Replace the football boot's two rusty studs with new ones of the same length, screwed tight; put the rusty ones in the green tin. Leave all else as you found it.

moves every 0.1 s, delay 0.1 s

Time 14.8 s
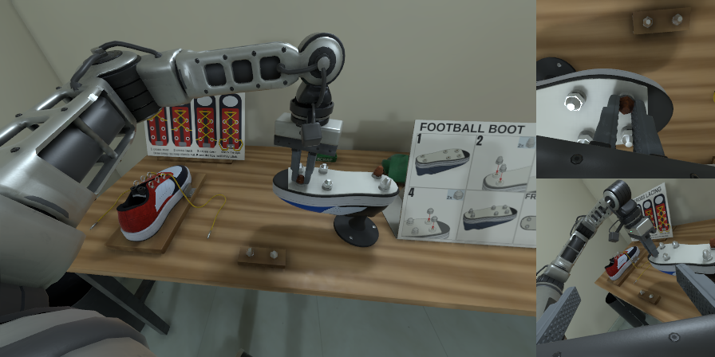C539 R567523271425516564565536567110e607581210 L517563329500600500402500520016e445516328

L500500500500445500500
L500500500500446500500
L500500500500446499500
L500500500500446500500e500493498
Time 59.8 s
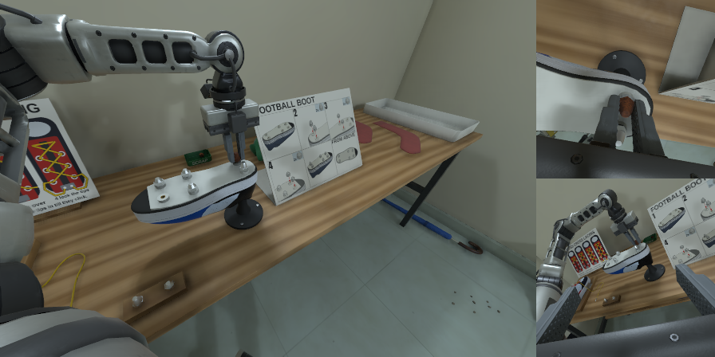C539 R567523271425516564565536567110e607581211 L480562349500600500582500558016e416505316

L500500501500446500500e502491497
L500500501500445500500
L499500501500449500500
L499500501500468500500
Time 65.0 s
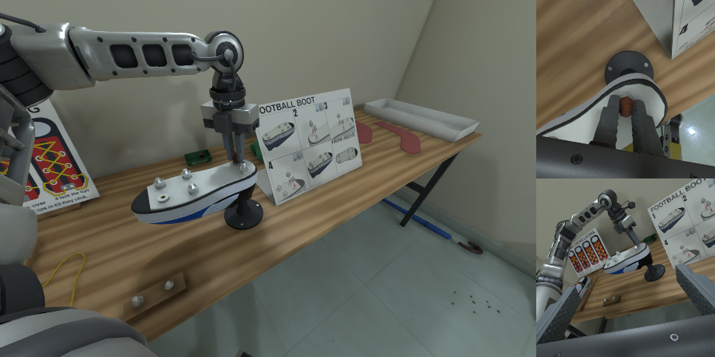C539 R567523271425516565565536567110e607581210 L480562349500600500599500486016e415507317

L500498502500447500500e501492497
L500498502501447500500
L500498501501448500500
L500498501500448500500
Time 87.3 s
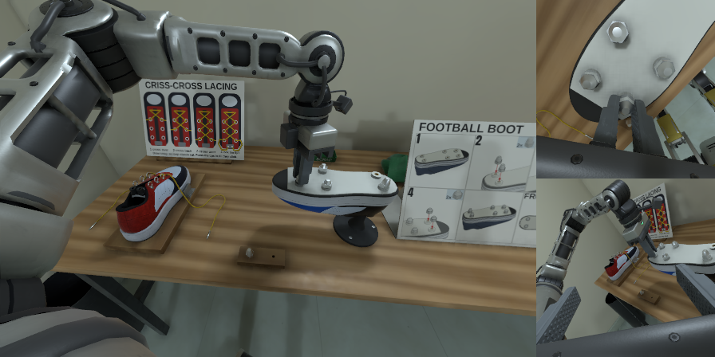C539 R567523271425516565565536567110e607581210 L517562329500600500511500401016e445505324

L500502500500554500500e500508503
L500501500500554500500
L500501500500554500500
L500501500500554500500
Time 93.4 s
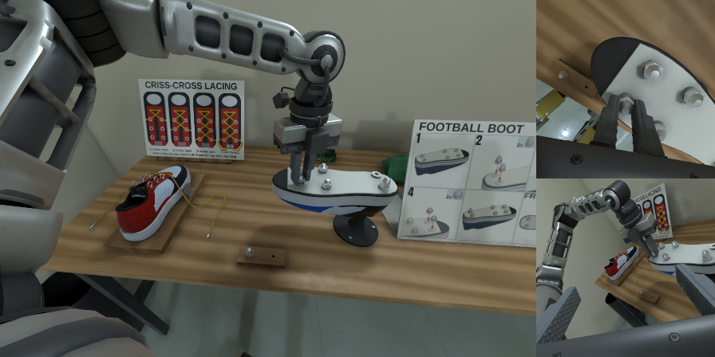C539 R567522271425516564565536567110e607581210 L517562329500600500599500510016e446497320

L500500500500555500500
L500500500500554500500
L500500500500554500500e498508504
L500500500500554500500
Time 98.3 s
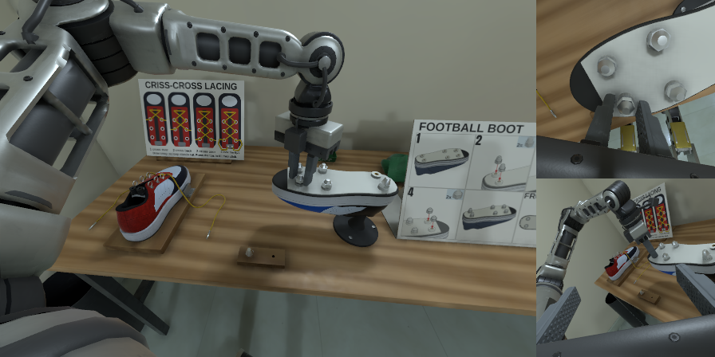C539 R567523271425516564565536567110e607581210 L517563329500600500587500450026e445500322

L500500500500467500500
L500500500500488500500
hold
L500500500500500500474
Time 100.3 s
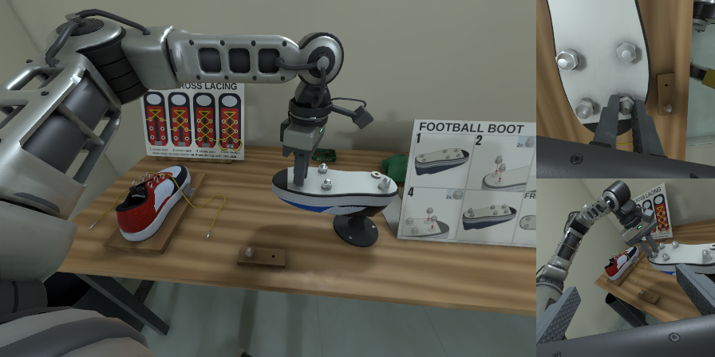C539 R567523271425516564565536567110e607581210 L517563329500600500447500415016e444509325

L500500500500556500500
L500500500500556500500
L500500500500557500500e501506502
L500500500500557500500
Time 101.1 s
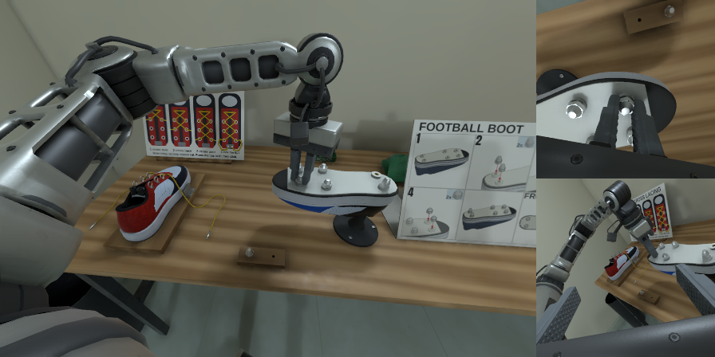C539 R567523271425516565565536567110e607581210 L517563329500600500421500562016e445516328

L500500500501533500500
L500500500500513500500
hold
hold
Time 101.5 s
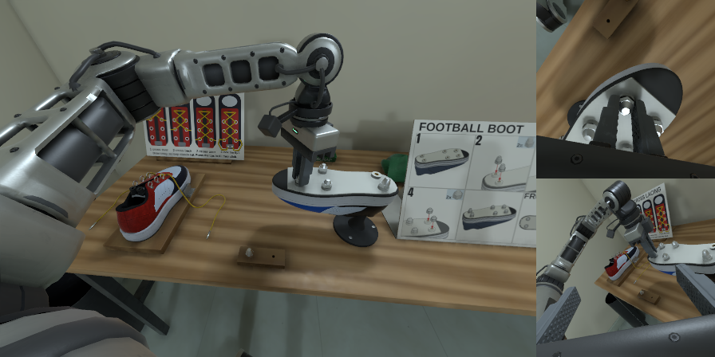C539 R567523271425516564565536567110e607581210 L517563329500600500461500592016e445517328

L500500500500500500510
hold
hold
hold
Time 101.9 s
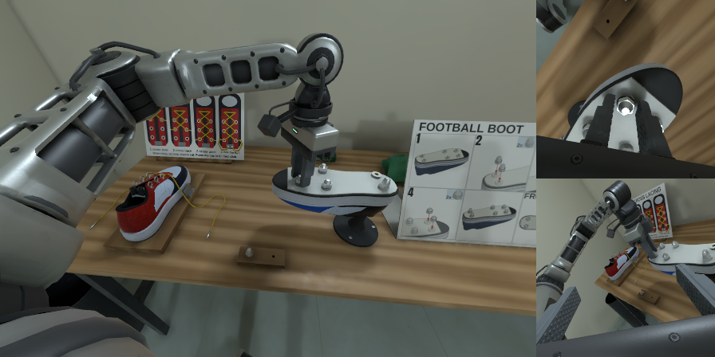C539 R567523271425516564565536567110e607581210 L517563329500600500461500592026e445517328

L500500500500496500500
L500500500500477500500
L500500500500456500500
L500500500500445500500e499492498
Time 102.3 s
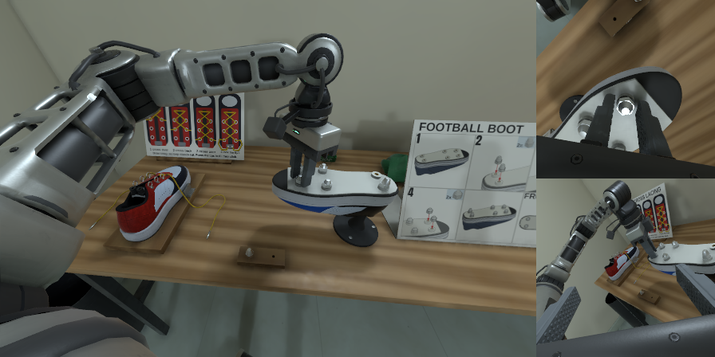C539 R567523271425516564565536567110e607581210 L517563329500600500441500581026e445517328

L500500500500443500500
L500500500500443500500
L500500500500444500500
L500500500500444500500e499490497
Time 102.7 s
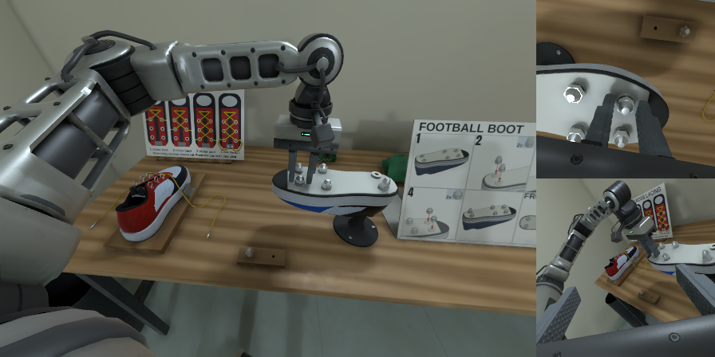C539 R567523271425516564565536567110e607581210 L517563329500600500400500500026e445513327

L500500500500443500500
L500500500500443500500
L500500500500444500500
L500500500500444500500
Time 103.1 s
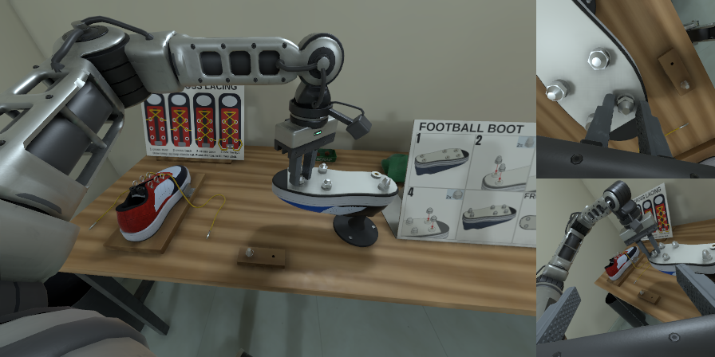C539 R567523271425516564565536567110e607581210 L517563329500600500426500433026e445510326

L500500500500443500500e499489496
L500500500500443500500
L500500500500444500500
L500500500500444500500
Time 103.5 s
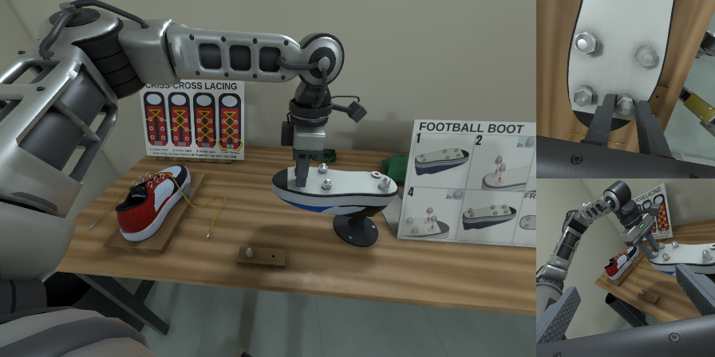C539 R567523271425516564565536567110e607581210 L517563329500600500510500401026e445506324

L500500500501443500500
L500499500500443500500
L500500500500444500500e501488495
L500500500500444500500
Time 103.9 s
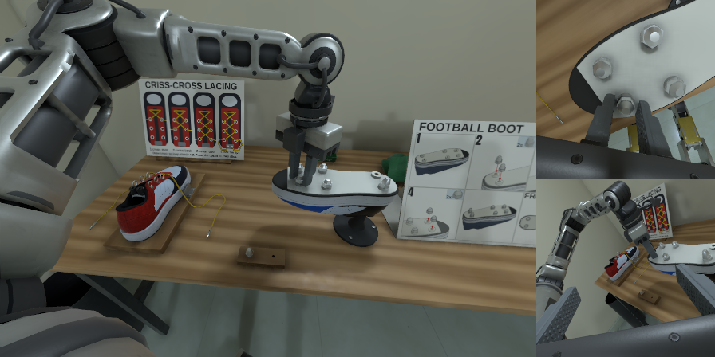C539 R567523271425516564565536567110e607581210 L517563329500600500581500441026e445502323

L500500500500447500500
L500500500500467500500
L500500500500488500500
L500500500
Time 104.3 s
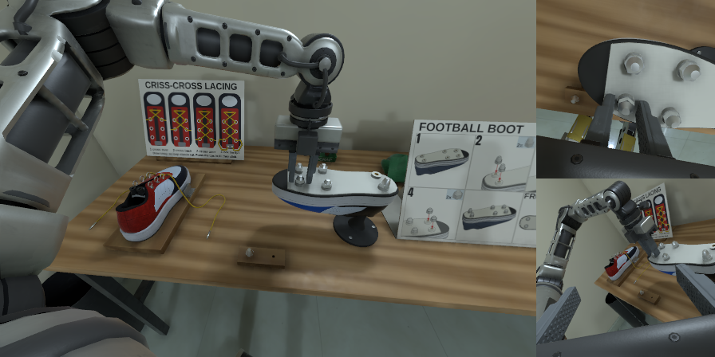C539 R567523271425516565565536567110e607581210 L517563329500600500599500488026e445499322

L500500500500500500474
hold
hold
hold
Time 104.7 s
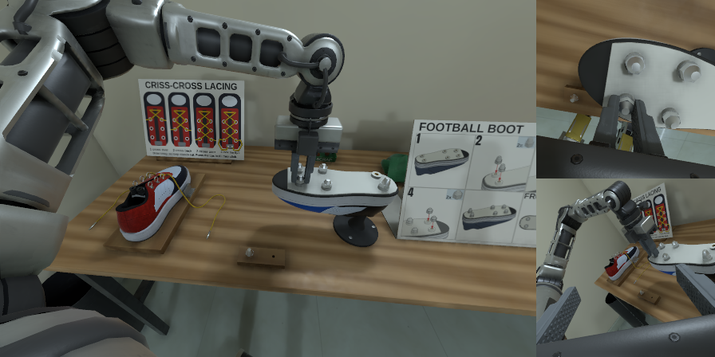C539 R567523271425516564565536567110e607581210 L517563329500600500599500488016e445499322

L500500500500504500500
L500500500500523500500
L500500500500543500500
L500500500500553500500e498507503
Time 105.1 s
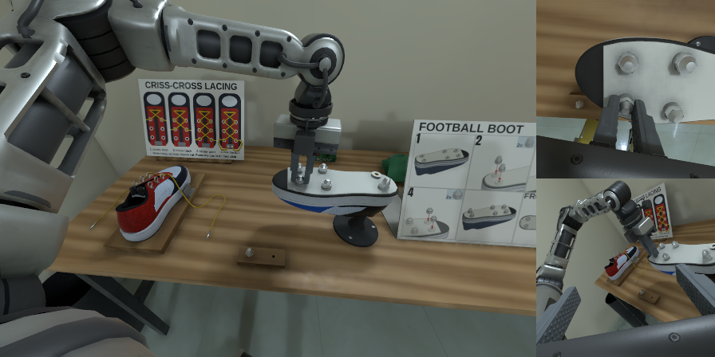C539 R567523271425516564565536567110e607581210 L517563329500600500590500457016e445501323

L500500500500555500500
L500500500500556500500
L500500500500556500500
L500500500500556500500
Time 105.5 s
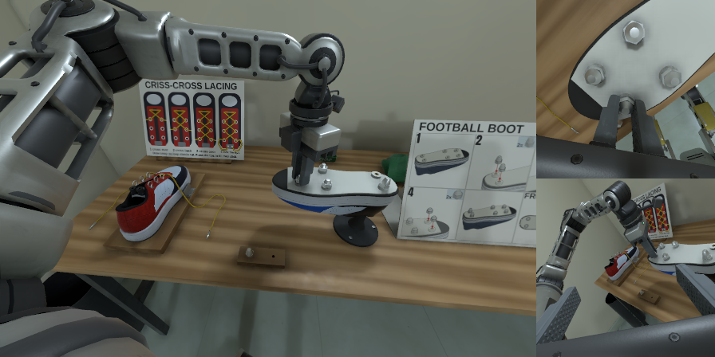C539 R567523271425516564565536567110e607581210 L517563329500600500529500404016e445505324

L500500500500555500500e499507503
L500500500500555500500
L500500500500556500500
L500500500500556500500
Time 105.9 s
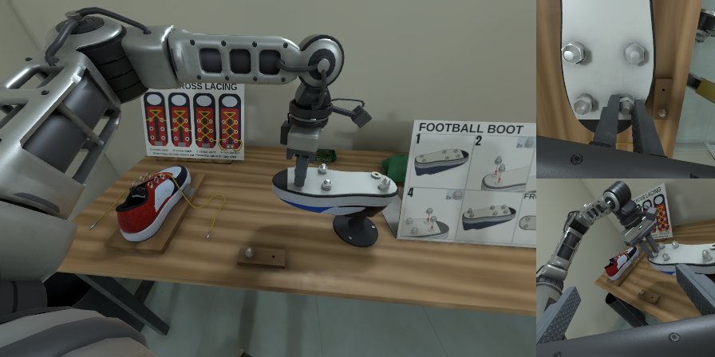C539 R567523271425516565565536567110e607582210 L517563329500600500450500413016e445509326

L500500500500555500500e499507502
L500500500500555500500
L500500500500556500500
L500500500500556500500
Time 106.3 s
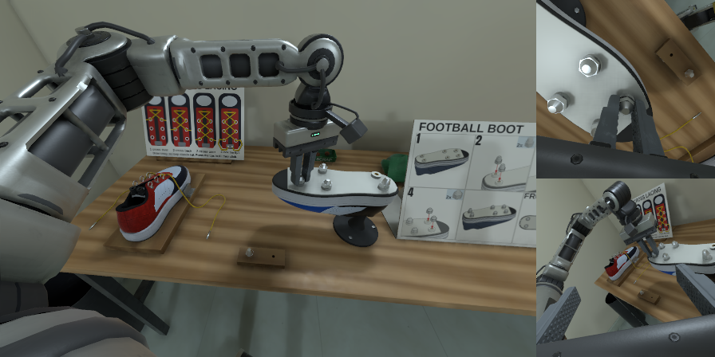C539 R567523271425516564565536567110e607581210 L517563329500600500402500478016e445513327

L500500500500555500500e500504501
L500500500500555500500
L500500500500554500500
L500500500500545500500
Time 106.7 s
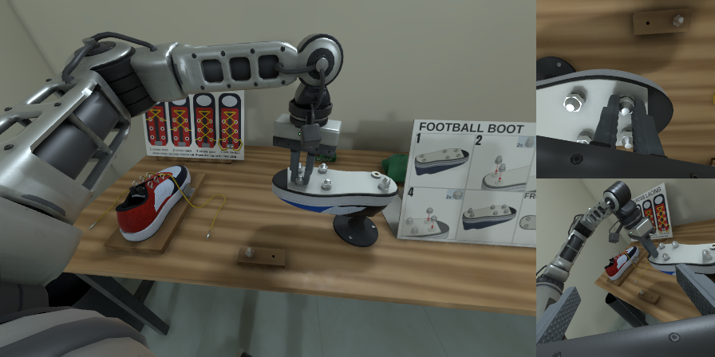C539 R567523271425516564565536567110e607581210 L517563329500600500416500555016e445515327

L500500500500532500500
L500500500500519500500
hold
hold
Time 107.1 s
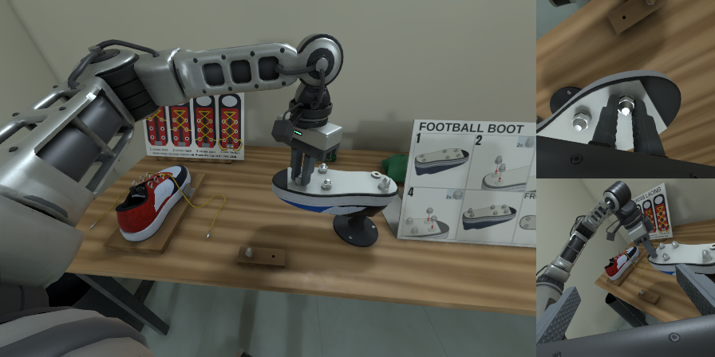C539 R567523271425516564565536567110e607581210 L517563329500600500435500576017e445516328

L500500500500502500510
L500500500500502500509
hold
hold
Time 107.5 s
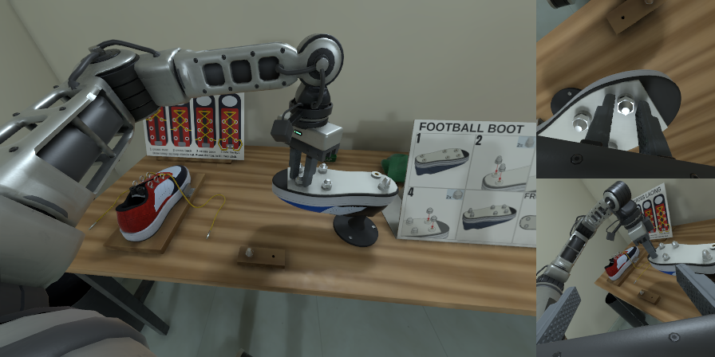C539 R567523271425516564565536567110e607581210 L517563329500600500436500577026e445516328

L499498500500500500505
L497487497500498500500
L494478492500495500500
L486492482500490500500e486493497
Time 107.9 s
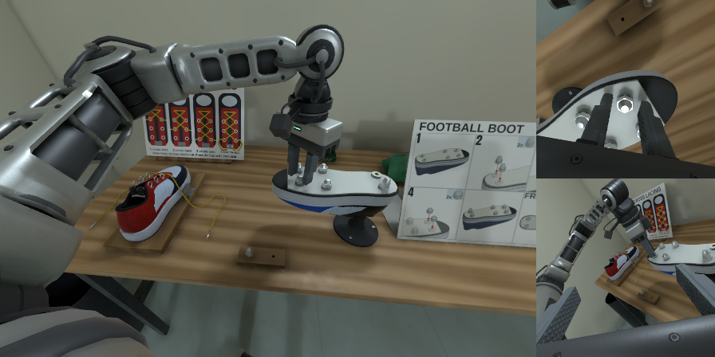C539 R567523271425516564565536567110e607581210 L516559328500600500435500576031e445515327

L478514474500484500500e477499497
L475526470500481500500
L475527470499481500500
L476528473499481500500
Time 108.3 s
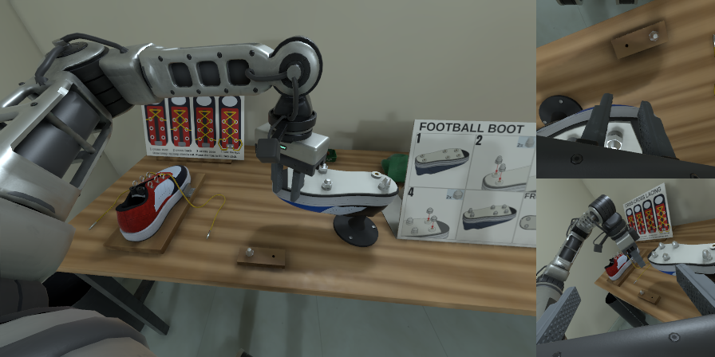C539 R567523271425516564565536567110e607581210 L505566315500600500417500556031e434516326

L476529477500481500500
L477530482500481500500
L479531488499481500500
L481532495499481500500
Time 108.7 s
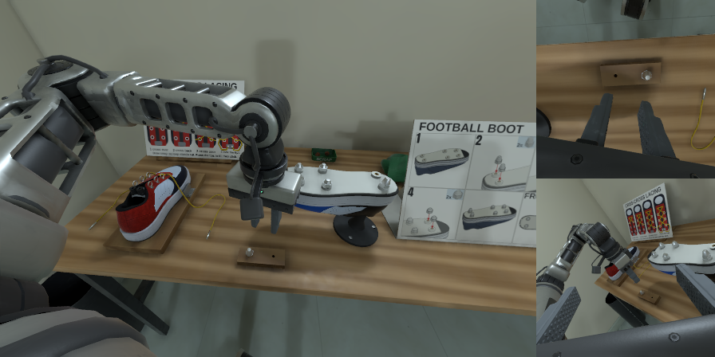C539 R567523271425516564565536567110e607581210 L495579308500600500405500530031e425521325

L483532501500483500500
L487527505500487500500
L491520506500490500500e491507497
L496511505
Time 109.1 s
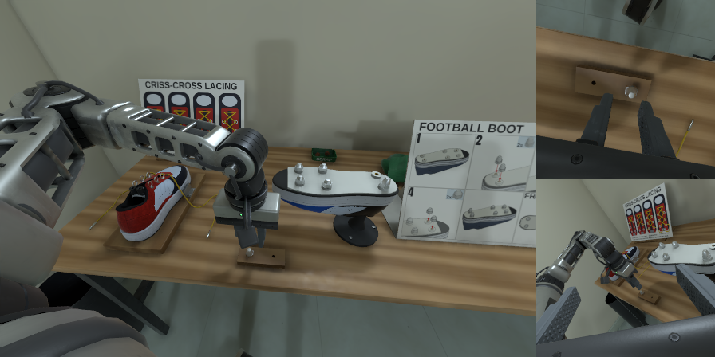C539 R567523271425516564565536567110e607582210 L490592309500600500400500510031e419527323

hold
hold
hold
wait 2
L498509499
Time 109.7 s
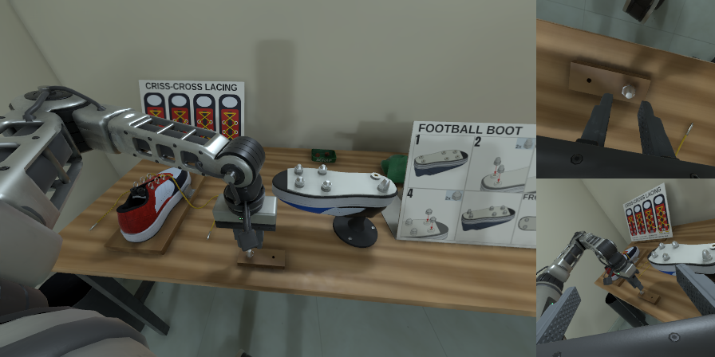C539 R567523271425516564565536567110e606582210 L489593310500600500400500509031e419528323

L497517499500499500500
L497520499
L499518500
L500514500
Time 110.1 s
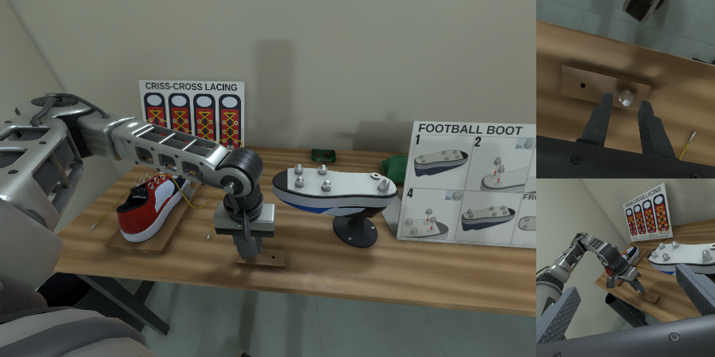C539 R567523271425516564565536567110e606582210 L488600309500600500400500508031e419532323

L500510500
L500506500
L500502500
hold
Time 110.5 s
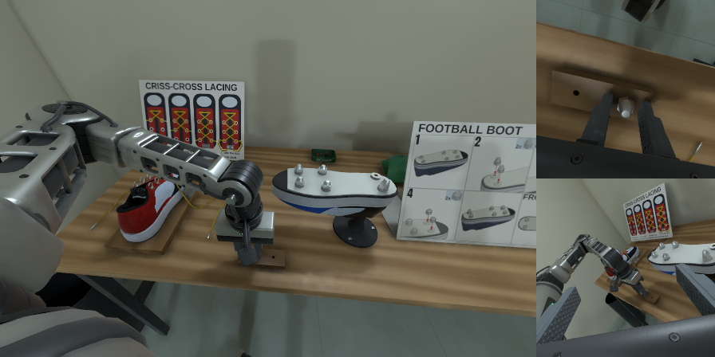C539 R567523271425516564565536567110e606582210 L488603309500600500400500508031e419533324

L500500500500500500470
hold
hold
hold
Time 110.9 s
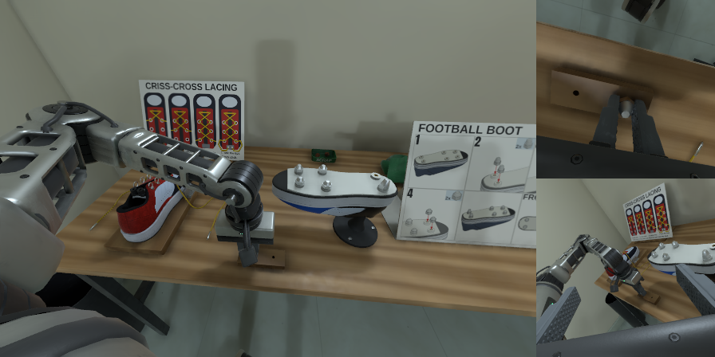C539 R567523271425516564565536567110e606582210 L488604309500600500400500508016e419533324

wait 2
L500484500500499500500
L500467500500497500500
L500456500500491501500
L500453500499485501500e497477497
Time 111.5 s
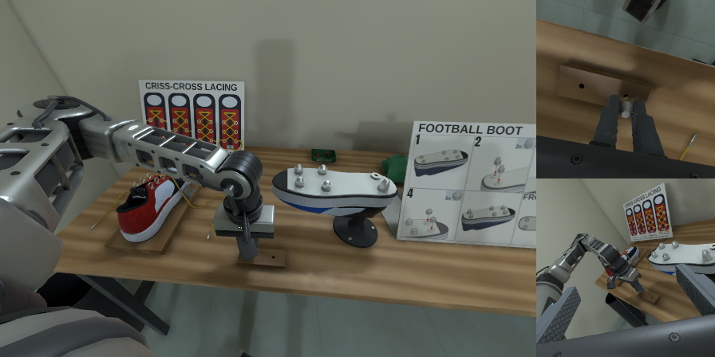C539 R567523271425516564565536567110e606582210 L488594309500600500400500504016e418528323

L500452500499482500500e497475495
L500453500500481500500e498477495
L503456501500481500500e502479497
L507460502500481500500e508478498
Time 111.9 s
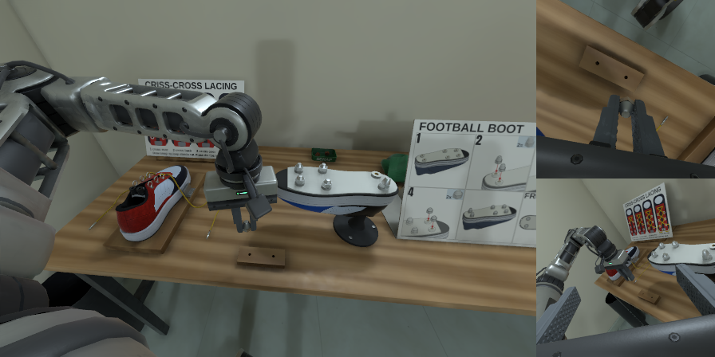C539 R567523271425516564565536567110e607581210 L489573309500600500403500478016e418517321

L516466506500481500500e517480502
L525473509500481500500
L534480512500482500500
L540484515500482500500
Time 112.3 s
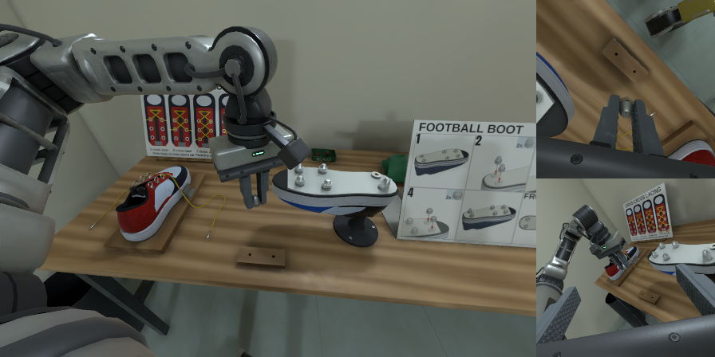C539 R567523271425516565565536566110e607582210 L497559312500600500413500451016e428510323

L542486516500481500500
L542487516500481500500
L542487516500481499500
L542488516501481499500
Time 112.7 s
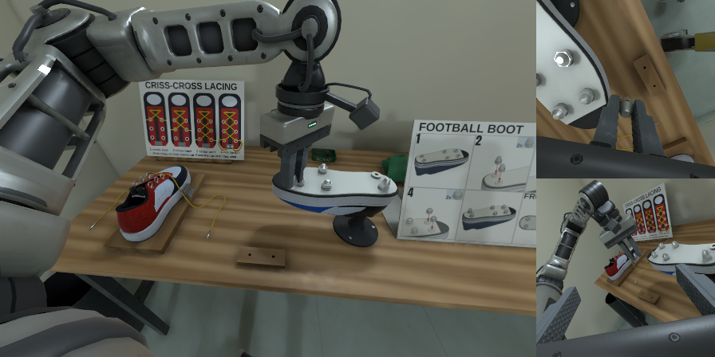C539 R567523271425516565565536566110e607582210 L513554318499600499427499431016e441506324

L542491516501482500500e541490495
L543496515501482500500
L543502516501481499500
L543507517500481499500
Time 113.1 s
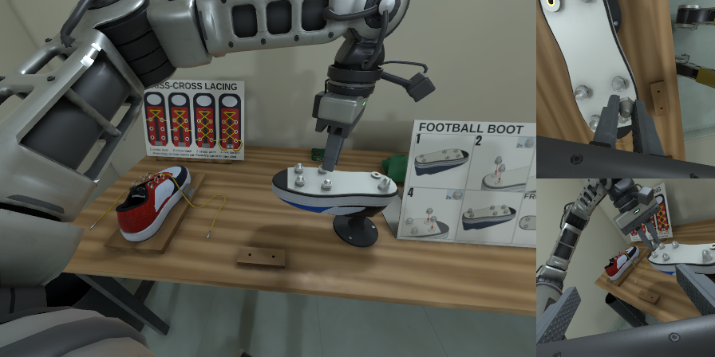C539 R567523271425516565565536566110e607582210 L531550324499600499449499414016e459502322

L543509517500481499500
L542509516501482500500
L537509514501484500500
L532508512501486499500
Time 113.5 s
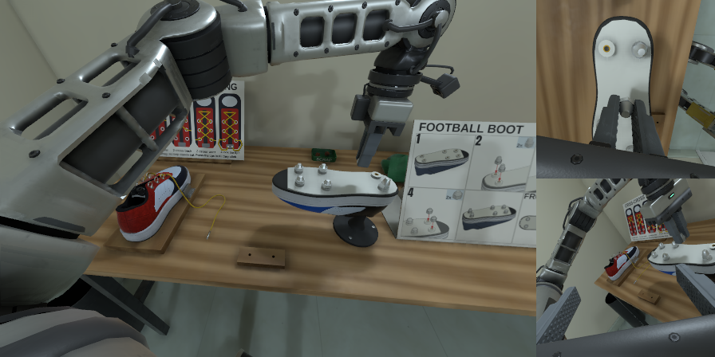C539 R567523271425516565565536566110e607582210 L551553331499600499478499402016e484507316

L525506510501489499500
L518505508501489500500
L510503505500474500500
L503501502500456500500
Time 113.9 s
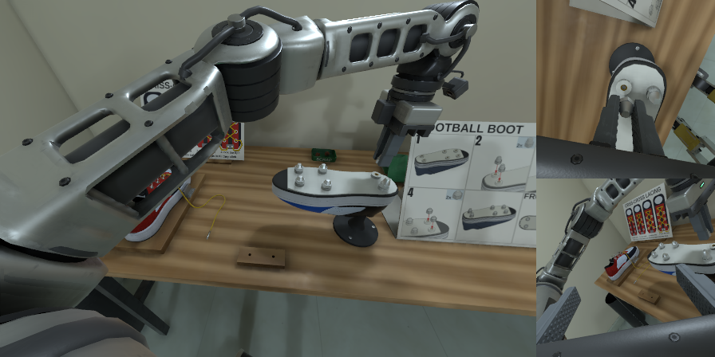C539 R567523271425516565565536566110e607582210 L561555335500600500499500400016e494510310

L500500501500447500500
L500500500500446500500
L500500500500446500500
L500500500500446500500
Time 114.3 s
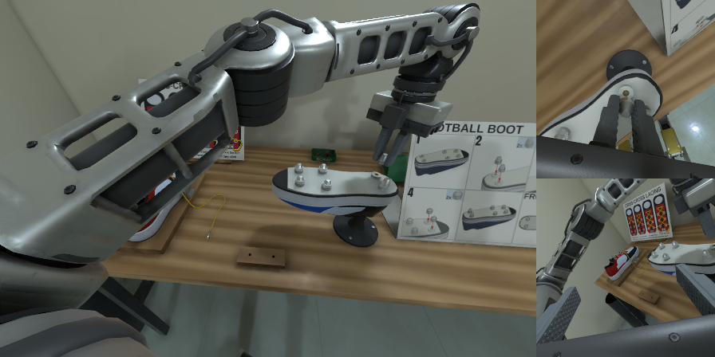C539 R567523271425516564565536567110e607582210 L562556335500600500561500421016e495510309

L499500500500445500500
L500500500500445500500
L500500500500445500500
L500500500500445500500
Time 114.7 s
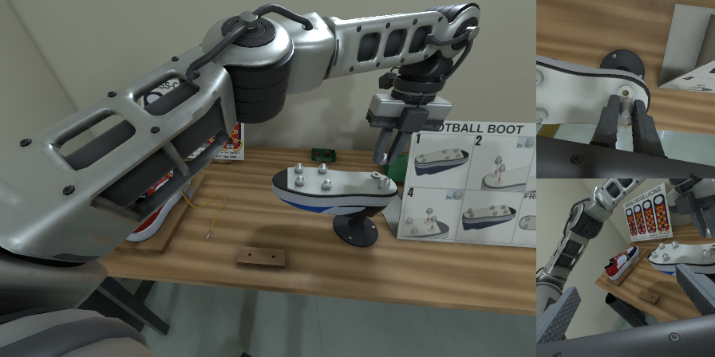C539 R567523271425516564565536567110e607582210 L561555335500600500600500500016e494509309

L500500500500446500500e501495496
L500500500500446500500
L500500500500445500500
L500500500500445500500
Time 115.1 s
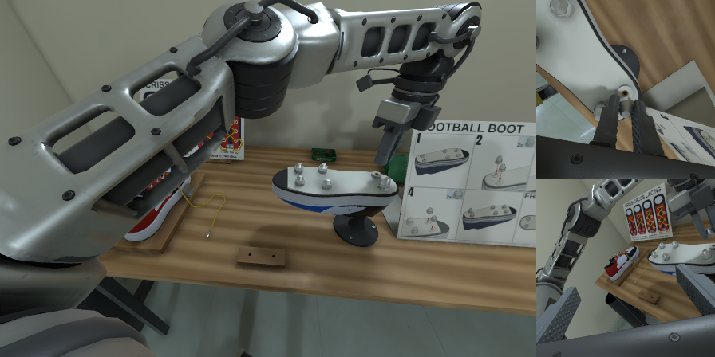C539 R567522271425516564565536567110e607581210 L561555335500600500569500572016e495507308

L500500500500445500500
L500500500500449500500
L500500500500468500500
L500500500499488500500
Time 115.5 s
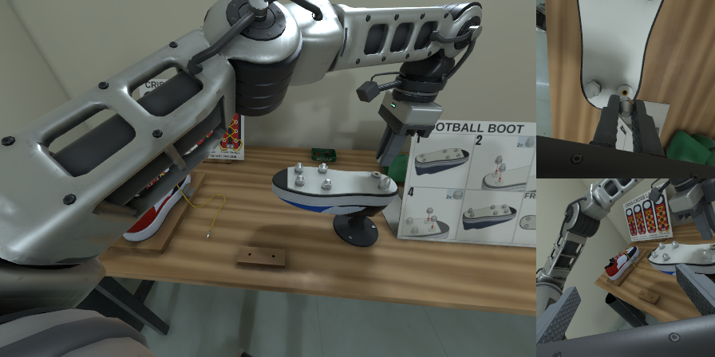C539 R567522271425516564565536567110e607581210 L561555335500600501501499600016e495506307

hold
L500500500500500500500
hold
hold
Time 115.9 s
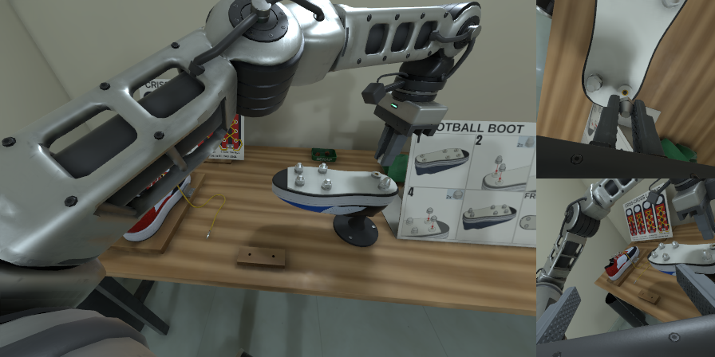C539 R567522271425516564565536567110e607581210 L561555335500600500497500600016e495506307

L500508500
L500515499
L500516499
L500511500
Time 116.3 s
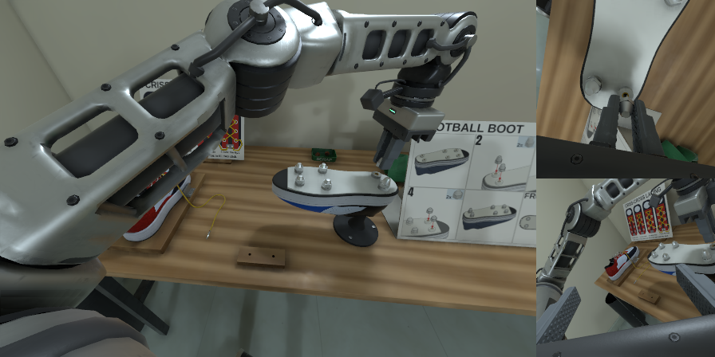C539 R567522271425516564565536567110e607581210 L561559335500600500497500600016e495507308

L500507500
L500505500
L500503500
hold
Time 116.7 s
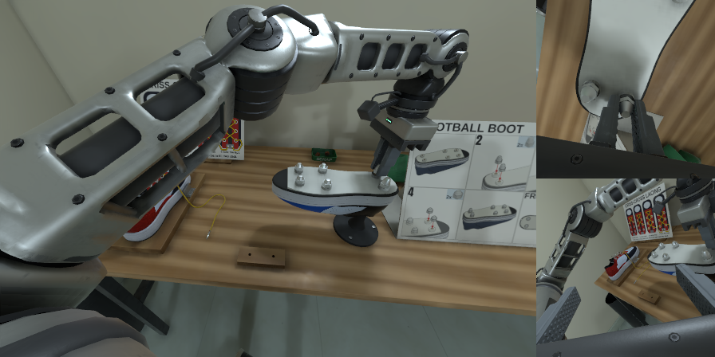C539 R567522271425516565565536567110e607581210 L561562335500600500497500600016e494508309

hold
L500502500500514500500
L500502500500529500500
L500502500500541500500
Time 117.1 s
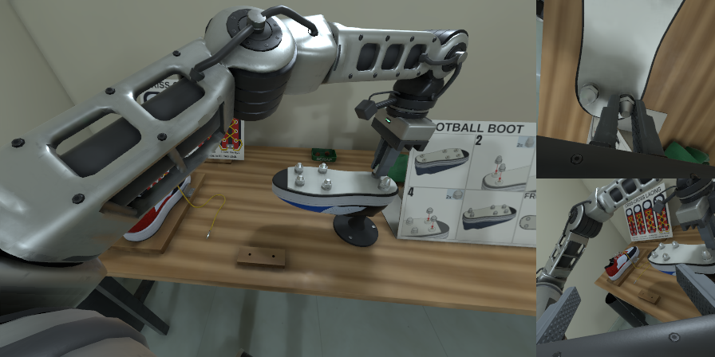C539 R567522271425516565565536567110e607581210 L561562335500600500510500599016e494508309

L500502500500549500500
L500502500500553500500
L500502500500554500500
L500502500500554500500
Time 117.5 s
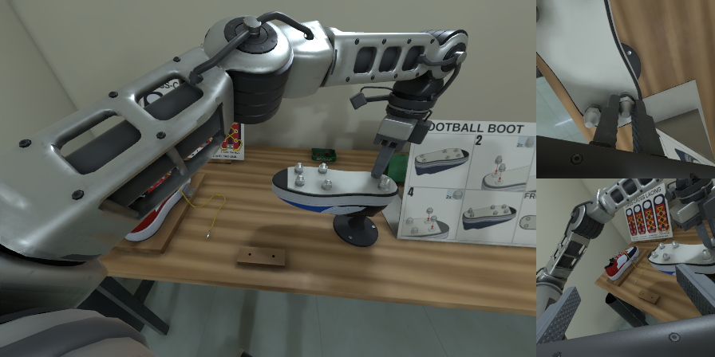C539 R567522271425516564565536567110e607581211 L561562335500600500579500561016e494510310

L500502500500554500500
L500502500500554500500
L500502500500554500500
L500502500500554500500
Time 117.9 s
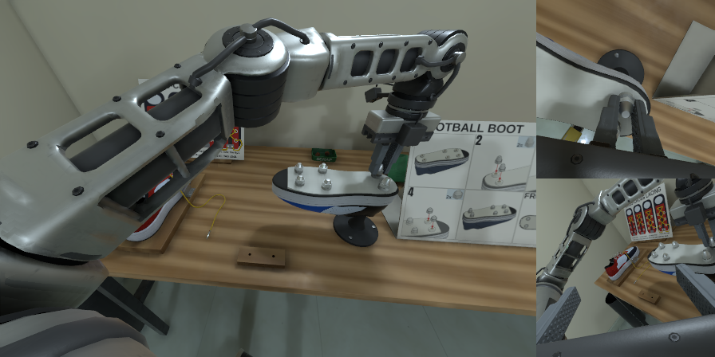C539 R567522271425516564565536567110e607581210 L561562335500600500599500488016e493511311

L500502500500554500500
L500502500500554500500
L500502501500554500500
L500502501500554500500
